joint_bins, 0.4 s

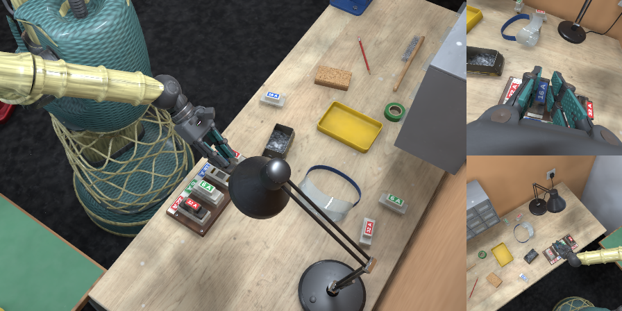R joints 152 23 48 128 74 44 97, 665 22 1021, 72 18 -67, 25 -97 0, 21. Torso joints 450. Camera 1232 -403 2148, -41 34 -85, 66 75 -3

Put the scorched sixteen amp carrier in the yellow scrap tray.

121 102 142 107 142 131 131 29 128
